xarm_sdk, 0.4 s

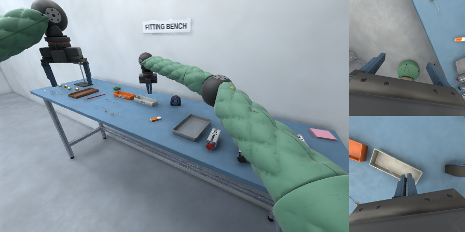R 1108 -94 93, 21 -4 -98, -17 -98 1, 5. L 783 220 265, 0 0 -100, 0 -100 0, 110. Camera 154 -20 420, 85 -22 -48, -25 -97 0
right.set_servo_cartesian([1107.7, -94.2, 93.2, 179.6, -12.1, -9.9])
right.set_gripper_position(40)
left.set_servo_cartesian([782.9, 220.4, 265.2, -180.0, 0.1, 0.1])
left.set_gripper_position(850)

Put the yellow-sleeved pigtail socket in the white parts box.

right.set_servo_cartesian([1096.7, -102.7, 42.2, 179.9, -12.2, -4.9])
right.set_gripper_position(35)
left.set_servo_cartesian([782.6, 220.6, 265.4, -179.9, 0.1, 0.1])
